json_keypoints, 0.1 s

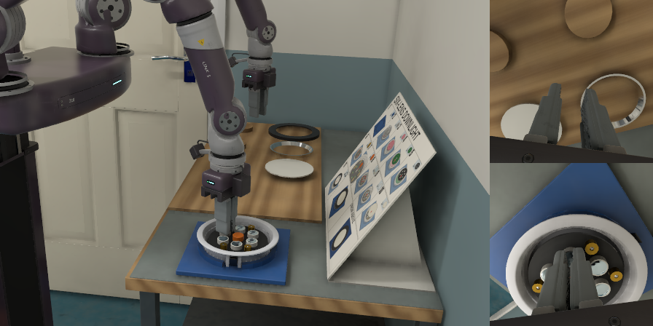R 434 -39 53, 0 0 -100, 33 94 0, 7. L 354 495 138, 0 -1 -100, 36 93 -1, 25. Base. Camera 718 -951 553, -25 90 -36, 96 28 4
{"right": {"points": [433.8, -39.4, 173.3, 429.8, -52.1, 53.3, 438.8, -26.6, 53.3]}, "left": {"points": [354.0, 495.6, 257.5, 362.4, 515.6, 137.4, 346.3, 473.9, 137.6]}, "base": [0.0, 0.0, 0.000]}

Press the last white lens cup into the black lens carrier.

{"right": {"points": [434.3, -41.5, 180.2, 429.9, -54.8, 60.2, 439.3, -27.9, 60.2]}, "left": {"points": [374.4, 510.0, 242.9, 397.2, 544.6, 122.6, 351.6, 473.3, 123.2]}, "base": [0.1, 0.0, 0.000]}
